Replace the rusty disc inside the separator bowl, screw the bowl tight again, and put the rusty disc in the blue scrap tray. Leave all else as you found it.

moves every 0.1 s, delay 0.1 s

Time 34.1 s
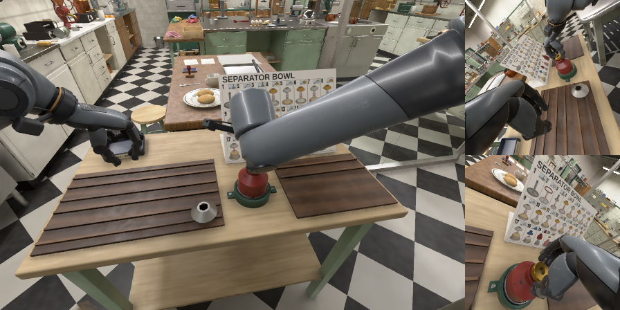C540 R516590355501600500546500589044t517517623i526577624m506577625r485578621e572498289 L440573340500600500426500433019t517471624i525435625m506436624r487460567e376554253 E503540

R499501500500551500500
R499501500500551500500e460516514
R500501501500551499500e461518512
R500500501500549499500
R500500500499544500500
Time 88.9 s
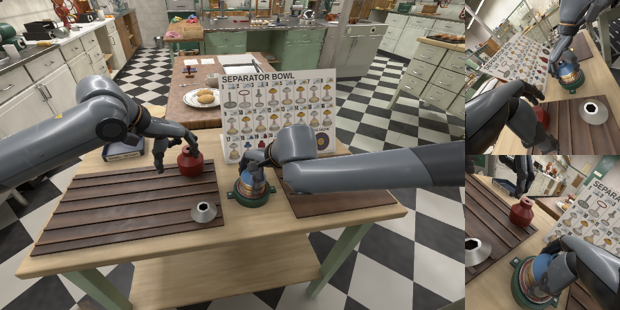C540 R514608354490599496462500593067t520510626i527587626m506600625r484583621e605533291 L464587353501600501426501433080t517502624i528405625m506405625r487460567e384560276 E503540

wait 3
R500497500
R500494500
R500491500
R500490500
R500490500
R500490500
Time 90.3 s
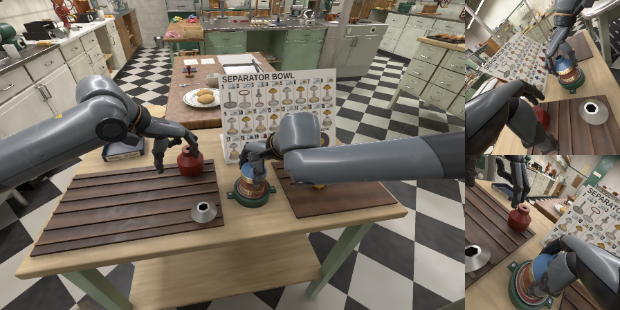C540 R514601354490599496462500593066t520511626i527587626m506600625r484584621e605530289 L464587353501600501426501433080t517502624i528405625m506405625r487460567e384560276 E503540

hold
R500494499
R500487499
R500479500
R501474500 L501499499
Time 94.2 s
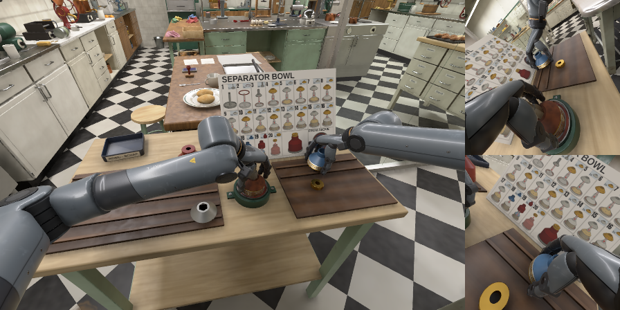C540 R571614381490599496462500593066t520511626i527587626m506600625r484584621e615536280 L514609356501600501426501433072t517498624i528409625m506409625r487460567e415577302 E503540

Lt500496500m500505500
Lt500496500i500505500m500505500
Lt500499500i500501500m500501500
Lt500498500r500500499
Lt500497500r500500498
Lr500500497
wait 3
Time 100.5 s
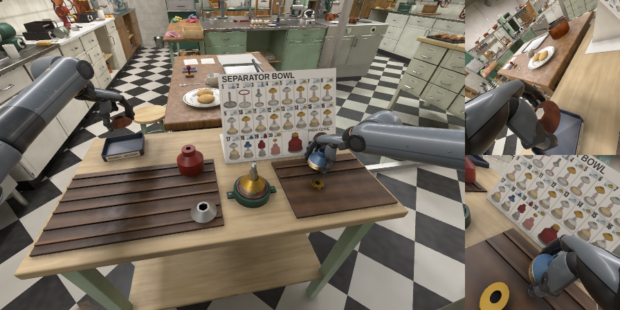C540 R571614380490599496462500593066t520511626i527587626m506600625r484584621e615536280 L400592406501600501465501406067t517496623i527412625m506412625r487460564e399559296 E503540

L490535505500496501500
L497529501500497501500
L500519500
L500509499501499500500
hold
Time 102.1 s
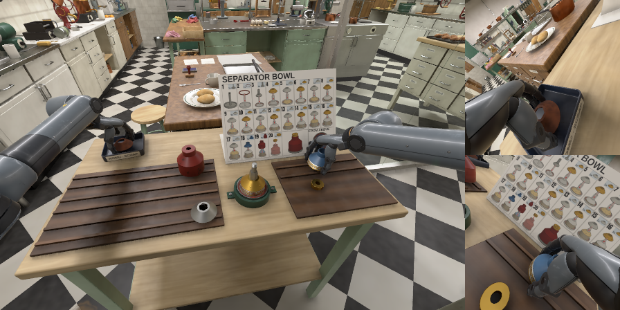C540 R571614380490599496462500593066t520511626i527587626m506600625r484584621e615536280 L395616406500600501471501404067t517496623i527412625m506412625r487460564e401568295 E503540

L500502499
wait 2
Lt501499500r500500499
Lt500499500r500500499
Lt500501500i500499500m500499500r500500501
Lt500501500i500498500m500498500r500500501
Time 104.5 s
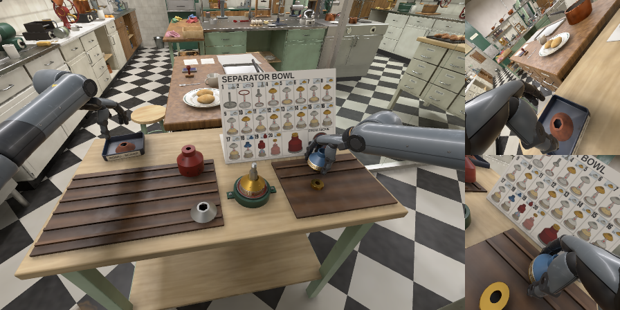C540 R571614380490599496462500593066t520511626i527587626m506600625r484584621e615536280 L396594405500600502486502401076t516500623i528407625m506407625r487460566e396562292 E503540

L540498464499490499500e479499473
L541500463499490499500
L542501463499491499500
L542501464500491500500
L541500465500491500500
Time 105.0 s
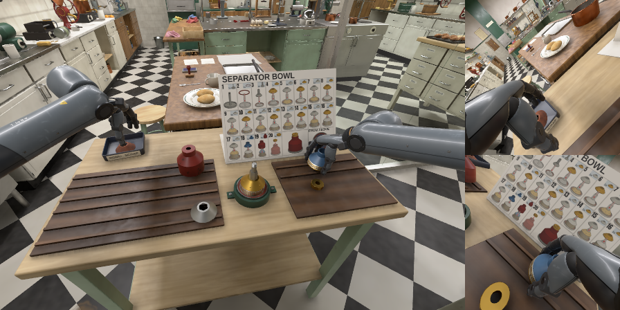C540 R571614380490599496462500593066t520511626i527587626m506600625r484584621e615536280 L418591387500600502505502400076t516500623i528407625m506407624r487460567e385560279 E503540

L541500464499491499500
L541500464499491499500
L542500464499491500500
L542500465499491500500
L543500465499491500500
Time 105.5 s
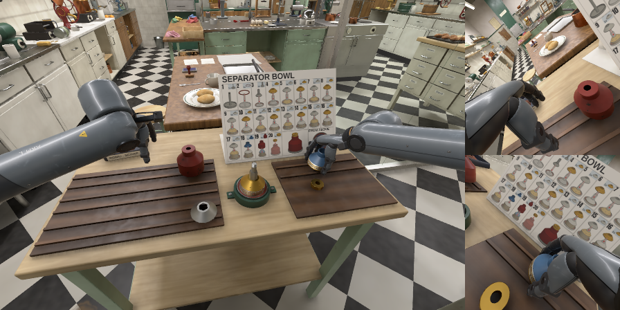C540 R571614381490599496462500593066t520511626i527587626m506600625r484584621e615536280 L441591368500600502523502403076t516500623i528407625m506407624r487460567e385561277 E503540

L542500464499491500500e513507519
L542500464499491500500
L542500464499491500500
L543500465499492500500e527507529
L542502465499491500500e529491531
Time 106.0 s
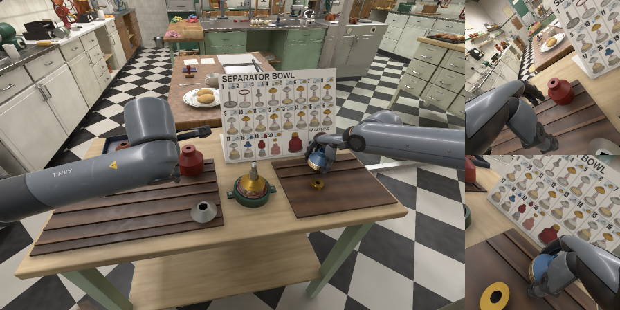C540 R571614381490599496462500593066t520511626i527587626m506600625r484584621e615536280 L464590349500600502540502408076t516500623i528407625m506407624r487460567e393566288 E503540

L539506467499490500500e527473530
L528521476499490500500e521473522
L515535487499492500500e515482513
L506534494499494500500e508489507
L501523498499496499500e505490504
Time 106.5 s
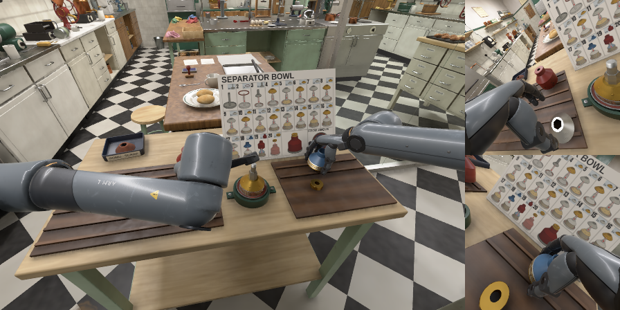C540 R571614381490599496462500593066t520511626i527587626m506600625r484584621e614536281 L481600335499600502555502417076t516500623i528407625m506407624r487460567e405557301 E503540

L500512500e501495501
Le500499500
L500500499500500500500
hold
L500501500t500502500i500498500m500498500
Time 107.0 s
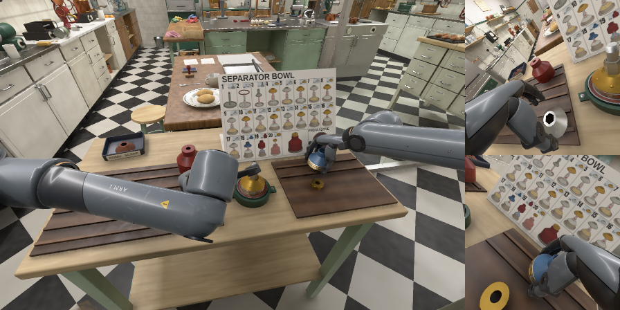C540 R571614380490599496462500593066t520511626i527587626m506600625r484584621e615536280 L481606335499600501559501419076t516500623i528407625m506407624r487460567e406554302 E503540

L499508500
L498515499
L498518499
L499518500
L500516500
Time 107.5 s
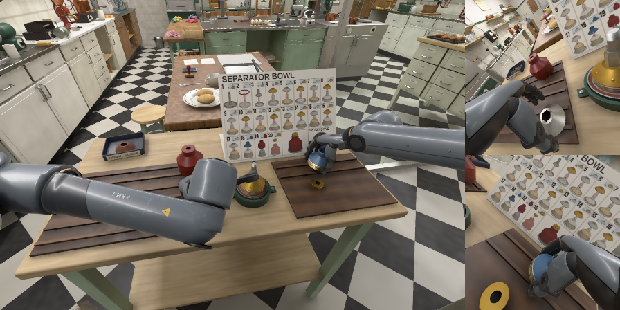C540 R571614380490599496462500593066t520511626i527587626m506600625r484584621e615536280 L481611335499600501558501419080t516502623i528406625m506405624r487460567e406557302 E503540

L500513499
L500508499
hold
hold
hold
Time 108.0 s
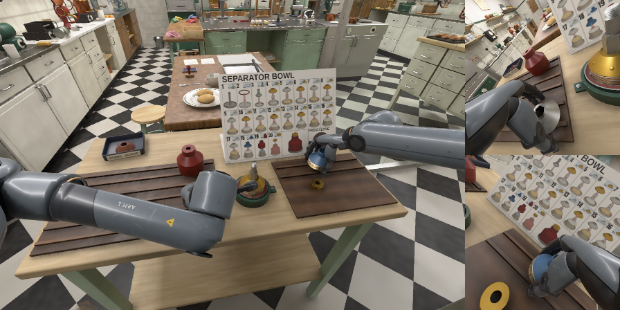C540 R571614381490599496462500593066t520511626i527587626m506600625r484584621e615536280 L481617335499600501558502419080t516502623i528406625m506405624r487460567e407560302 E503540

Lt500494500i500505500m500505500
hold
Lt500494500m500505500
Lt500494500i500505500m500505500
Lt500494500i500505500m500505500
Lm500501500
Li500501500m500502500r500500499
Lr500500497
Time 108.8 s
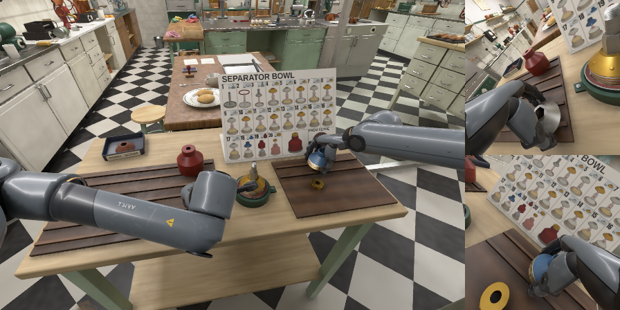C540 R571614380490599496462500593066t520511626i527587626m506600625r484584621e615536280 L481617335499600501558502419067t516494623i527412625m506409624r487460567e407560302 E503540

hold
Lt501496500i500502500r500500497
Lr500499498
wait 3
L499499500
L499496500
L499493500
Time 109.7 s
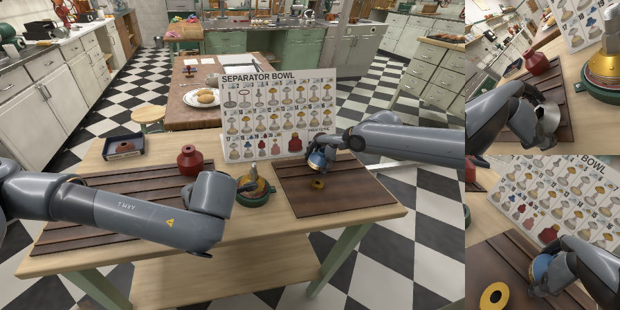C540 R571614380490599496462500593066t520511626i527587626m506600625r484584621e615536280 L481617335499600501558501419067t516494623i527411625m506410624r487459562e406560302 E503540

L500490499t501495500i500504500m500503500r500500499
L500489500e498493500
L500488500e498492500
L500490500e499495500
Le499498500
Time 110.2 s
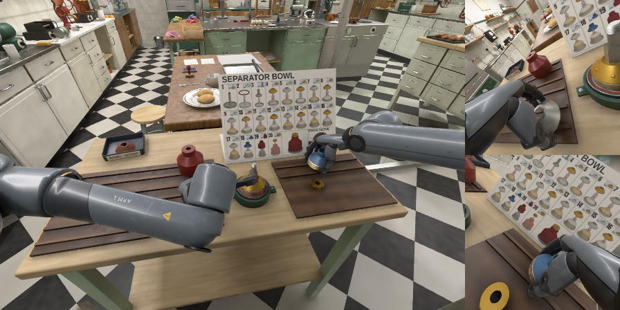C540 R571614380490599496462500593066t520511626i527587626m506600625r484584621e615536280 L481612335499600501558501419065t517494623i527412624m506412624r487459561e406557302 E503540

hold
hold
hold
L500494499500502500500
L500488499500505500500
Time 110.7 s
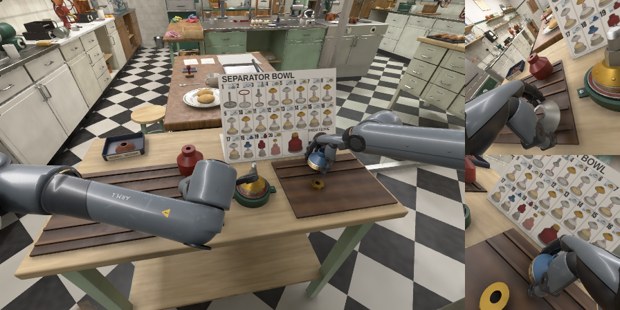C540 R571614380490599496462500593066t520511626i527587626m506600625r484584621e615536280 L481611335499600501558501419065t517494623i527412624m506412624r487459561e406557302 E503540

L499479499500508500500
L499471500500511500500
L501464500500514500500e489478491
L503461502500516500500e490481491
L510465505500518500500t499495500
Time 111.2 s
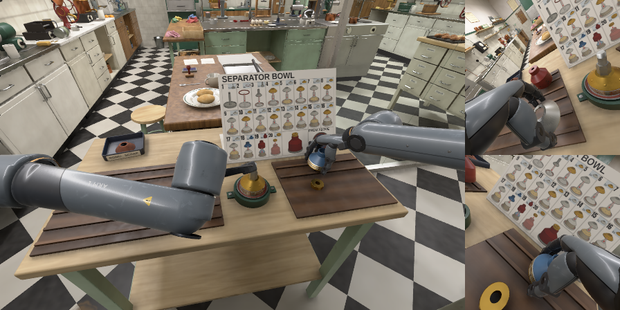C540 R571614380490599496462500593066t520511626i527587626m506600625r484584621e615536280 L481598335500600501543501410065t517494623i527412624m506412624r487459561e402549299 E503540

L516473509500518500500
R500500500 L523482514500518500500
L530490518500518500500
L536496520500518500500
L539498522500518500500
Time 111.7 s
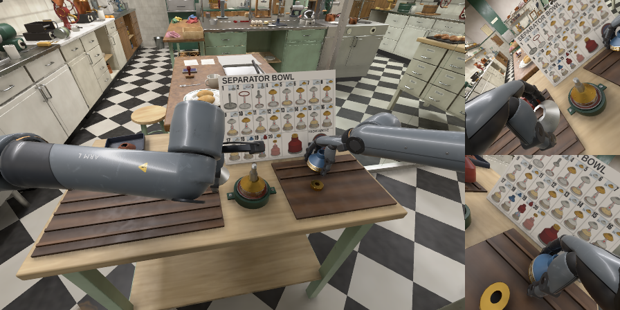C540 R571615380490599496462500593066t520511626i527587626m506600625r484584621e615537281 L491586341500600501510501401065t516493623i527412624m506412624r487459561e404546300 E503540

L539500522501518499500
L538502522501517499500
L531507518501517499500t502495500e518504509
L523514513501516499500e509506505
L513520507500514499500
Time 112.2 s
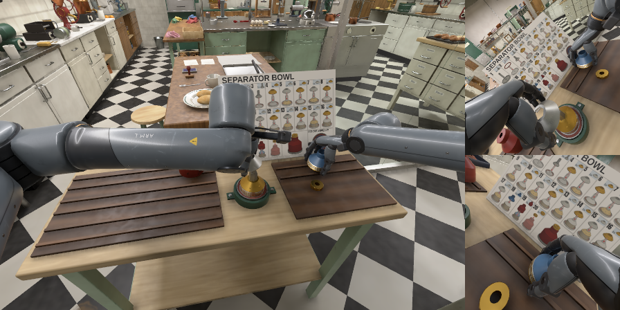C540 R571615381490599496462500593066t520511626i527587626m506600625r484584621e614536280 L511587353500600501477501403065t516493623i527412624m506412624r487459561e416548308 E503540

L504524502500511499500
L499523500500506499500
L499518500
L500516499
L500513499501500500500
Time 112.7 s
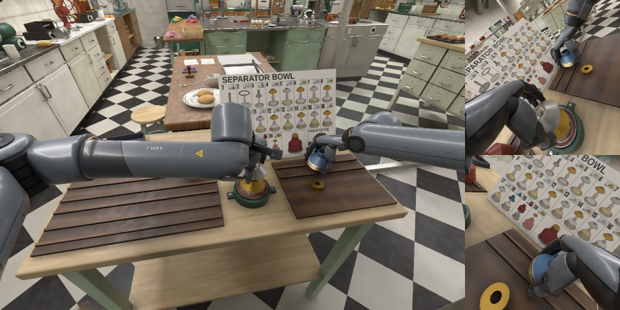C540 R571615380490599496462500593066t520511626i527587626m506600625r484584621e615536280 L514598355501600501461501408065t517493623i527412624m506412624r487459561e416554308 E503540

L500507499t499495500
L500502499
hold
hold
L500502500
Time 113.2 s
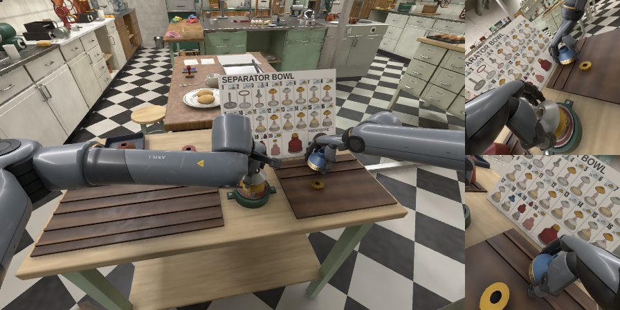C540 R571615381490599496462500593066t520511626i527587626m506600625r484584621e615536281 L514601355501600501461502408065t516493623i527412624m506412624r487459561e416556308 E503540

L500505501
L499506500
L500507500
L500508499t501495501
L500510499
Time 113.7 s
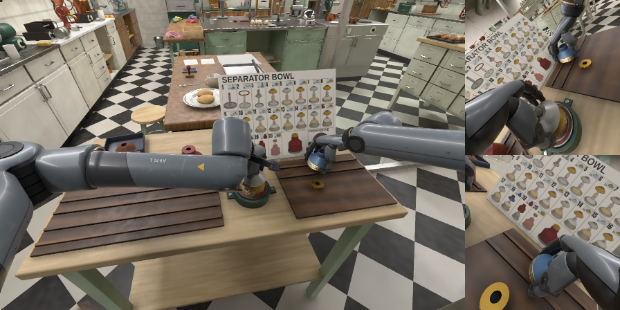C540 R571615380490599496462500593066t520511626i527587626m506600625r484584621e615536281 L514604356501600501461502408065t516493623i527412624m506412624r487459561e416557308 E503540

L500510499
L500509499
hold
hold
L500500500
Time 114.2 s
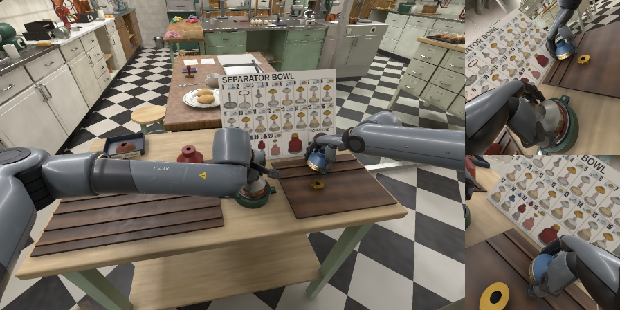C540 R571615380490599496462500593066t520511626i527587626m506600625r484584621e615536280 L514609355501600501461502408065t516493624i527412624m506412624r487459561e416560308 E503540

hold
Lt501496500i500503500
Lt500499500i500501500m500501500
Lt500501500i500499500m500499500
Lt500501500i500498500m500498500
Lt500502500i500498500m500497500
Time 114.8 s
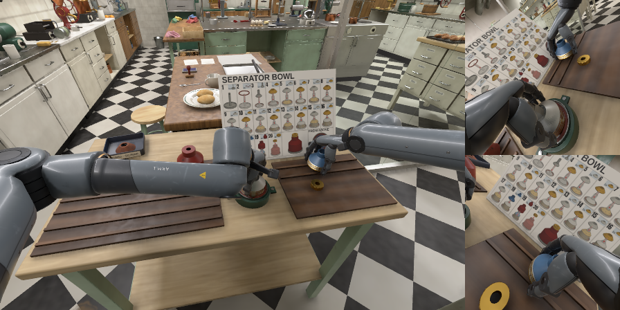C540 R571615380490599496462500593066t520511626i527587626m506600625r484584621e615536281 L514609356501600501461502408066t516494624i527411624m506411624r487459561e416560308 E503540

Lt500503500i500497500m500497500
Lt500506500i501495500m500495500r500500501
Lr500501503
Lt501504500r500501504
Lr500501504
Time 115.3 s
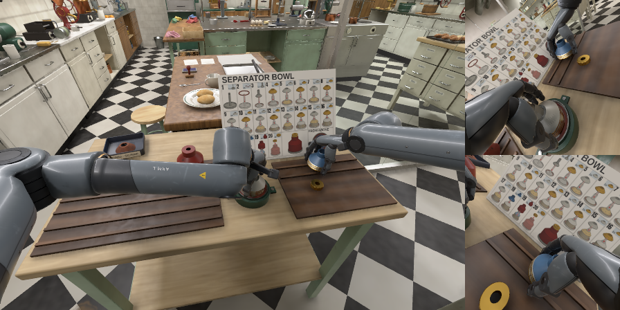C540 R571615381490599496462500593066t520511626i527587626m506600625r484584621e615536281 L514609356501600501461502408077t516500624i528406624m506406624r487459562e416560308 E503540

hold
R500494499
R500488499
R499481500
R499476500 L499498499
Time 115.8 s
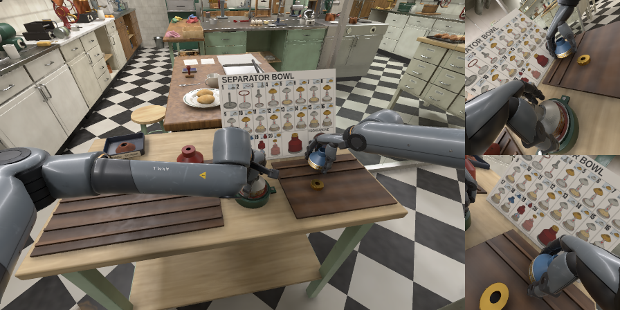C540 R571613380490599496462500593066t520511626i527587626m506600625r484584621e615536280 L514609356501600501461501408080t517501624i528405624m506405624r487460566e416560308 E503540

R500469499 L499492499e500492501
R499462499 L500483500
R494457497 L500469499500501500500
R487457494e498484495 L498458500500502500500
R475467488 L488458505500502500500
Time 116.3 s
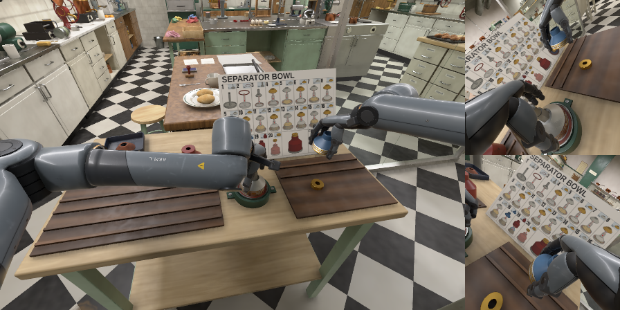C540 R570595380490599497462499593066t520511626i527587626m506600625r484584621e616530276 L514601356501600501460502408080t517501624i528405624m506405624r487460566e416555308 E503540

R464477484 L477465510500502500500
R459489482 L465480517
R457496482 L456493522499501500500e472493482
R457500481 L453500523499502500500e472495480
R456499480 L453500523500502500500e475494480
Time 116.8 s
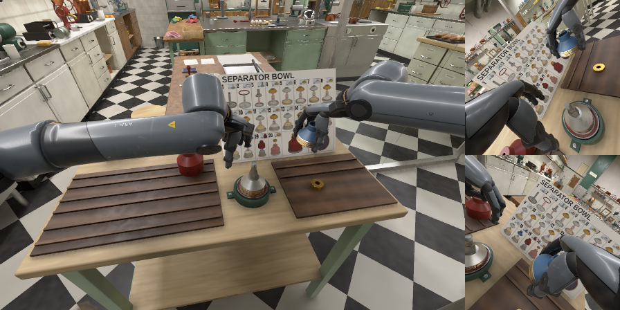C540 R552585372490599496462500593066t520511626i527587626m506600625r484584621e615525275 L500586362501600501457501409080t517501624i528405624m506405624r487460566e406547302 E503540

R456499480 L453500522
R457499480 L453500522500501500500
R457499480e488494512 L455500522500502500500
R458500481e486493513 L459501520500502501500
R460503482 L470503515
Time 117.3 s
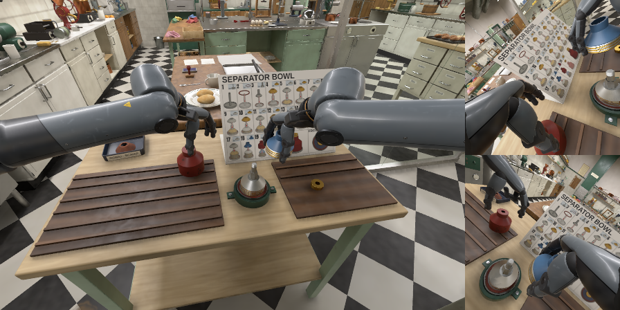C540 R528585360490599496462500593066t520511626i527587626m506600625r484584621e610523280 L474587374501600501454501411080t517501624i528405624m506405624r487460566e395546292 E503540

R466507484 L482506509500500500500
R479514490 L492504504
R492520496
R499518499
R501512500
